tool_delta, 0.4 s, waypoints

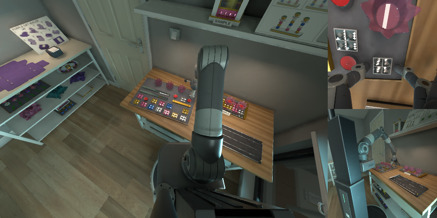R 269 793 661, 0 100 1, 37 -1 93, 58, tips 0 -42 176, 30 125 157, 0 40 178, -30 125 157. Camera 824, 0 85 53, 100 0 0

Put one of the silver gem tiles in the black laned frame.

R500500500500500500488t500507500i500499500m500493500r500499500
